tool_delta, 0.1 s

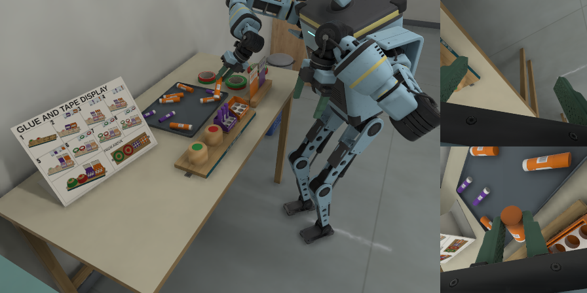R -13 660 1264, -62 78 8, 73 54 42, 23. L 248 527 828, -18 98 -7, 32 -1 -95, 110. Base. Camera 833, -2 64 77, 100 3 0

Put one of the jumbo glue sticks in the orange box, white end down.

R486495482500507482497 L500500500500500500500 B500500500
